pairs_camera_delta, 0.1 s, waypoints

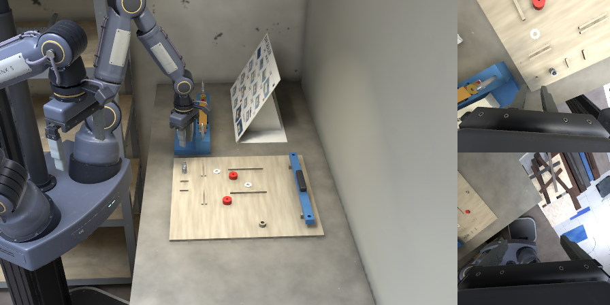R -295 -8 1106, -1 83 56, -45 50 -74, 110. L -147 -41 1895, 0 82 57, -49 49 -72, 29. Base. Camera 1138, 0 -83 -56

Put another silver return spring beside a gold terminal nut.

R: position x=+0 y=+0 z=+0 rotation rx=+0.0 ry=+0.0 rz=-0.1 | L: position x=-4 y=+33 z=-34 rotation rx=+0.0 ry=+1.3 rz=+1.0 | base forward=+0 left=-1 turn_left=+0.0
